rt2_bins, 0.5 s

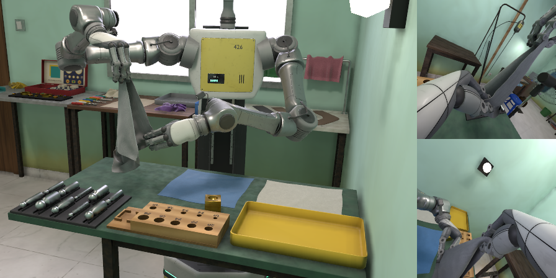R 619 -333 1144, 22 22 -95, 69 66 31, 0, tips 17 43 135, 26 55 136, 6 52 135, -11 51 132. L 602 -263 961, -41 -82 -40, -90 44 0, 0, tips 17 -44 135, 25 -54 136, 6 -53 136, -11 -51 132. Base. Camera 1780 -116 1303, -96 3 -28, 2 100 2

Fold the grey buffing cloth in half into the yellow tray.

0 129 129 126 127 128 120 255 128 128 128 128 128 128 128 128 128 128 128 128 132 135 129 136 122 133 255 128 128 128 128 128 128 128 128 128 128 128 128 128 128 128
